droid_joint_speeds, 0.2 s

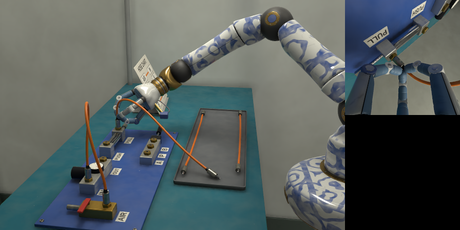R joints 46 51 33 83 58 34 -118, 730 -106 83, 72 50 -49, 32 39 87, 3, tips 0 -10 130, 12 6 135, -4 3 134. Torso joints 434. Base. Camera 385 995 497, 15 -93 -34, -99 -16 0

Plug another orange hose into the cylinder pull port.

[-0.01, 0.10, 0.01, -0.03, 0.00, -0.03, -0.06, 1.00, 0.000, 0.000, 0.000, 0.000, 0.000, 0.000, 0.000, 0.000, 0.000, -0.001, 0.001, 0.000, 0.00]
